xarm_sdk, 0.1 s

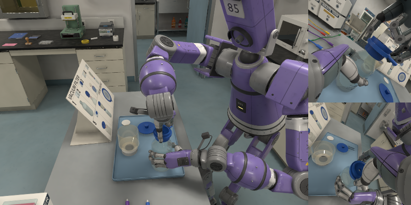R 464 -44 187, 0 0 -100, -76 -65 0, 62, tips 10 8 124, 25 84 126, 7 86 125, -10 43 55. L 464 -49 93, 0 -94 -34, -100 0 0, 77, tips 14 0 124, 21 -91 125, 4 -93 125, -13 -93 122. Base. Camera 819 422 712, -47 -69 -56, -82 57 0
right.set_servo_cartesian([464.1, -44.0, 186.7, -179.9, -0.2, -49.6])
right.set_gripper_position(550)
right.move_thumb(9.5, 8.0, 123.8)
right.move_index(25.2, 84.1, 125.8)
right.move_middle(7.3, 86.0, 125.0)
right.move_ring(-10.1, 42.8, 55.4)
left.set_servo_cartesian([464.1, -48.8, 93.2, -179.7, -70.0, -90.4])
left.set_gripper_position(685)
left.move_thumb(14.4, 0.0, 124.0)
left.move_index(21.1, -91.4, 125.4)
left.move_middle(4.1, -93.2, 125.2)
left.move_ring(-12.6, -93.4, 121.6)
base.move(0.0, 0.0, 0.0)

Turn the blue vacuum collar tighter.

right.set_servo_cartesian([463.6, -43.2, 185.7, -179.9, -0.1, -57.2])
right.set_gripper_position(417)
right.move_thumb(20.8, 41.0, 119.0)
right.move_index(21.7, 69.9, 124.7)
right.move_middle(5.5, 70.0, 122.1)
right.move_ring(-10.1, 42.0, 55.9)
left.set_servo_cartesian([465.3, -47.9, 92.7, -179.9, -70.0, -89.8])
left.set_gripper_position(552)
left.move_thumb(15.6, -33.3, 122.1)
left.move_index(20.1, -73.4, 125.5)
left.move_middle(3.9, -82.9, 125.3)
left.move_ring(-12.5, -88.4, 121.8)
base.move(-0.1, 0.2, 0.0)
